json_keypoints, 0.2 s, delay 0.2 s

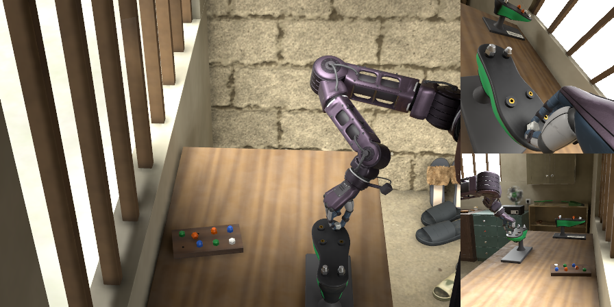R 416 -164 167, -1 2 -100, 97 -22 -1, 3, tips 13 28 103, 13 51 105, 6 37 53, -9 35 47, -18 35 43. Base. Camera 1426 904 1451, -44 -68 -59, -83 56 -3
{"arm": {"points": [417.0, -167.1, 286.6, 405.0, -161.8, 166.8, 427.8, -167.1, 166.5], "thumb": [13.3, 28.2, 103.4], "index": [13.0, 50.9, 105.4], "middle": [5.8, 37.5, 52.9], "ring": [-8.8, 35.2, 47.4], "little": [-18.3, 35.1, 42.6]}, "base": [0.0, 0.0, 0.000]}

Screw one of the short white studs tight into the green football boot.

{"arm": {"points": [416.2, -166.0, 287.1, 411.6, -156.6, 167.1, 419.9, -175.1, 167.1], "thumb": [15.5, 44.3, 97.4], "index": [17.4, 29.0, 96.0], "middle": [5.8, 37.0, 53.5], "ring": [-9.0, 35.3, 47.3], "little": [-18.0, 35.1, 42.4]}, "base": [0.0, 0.1, 0.000]}
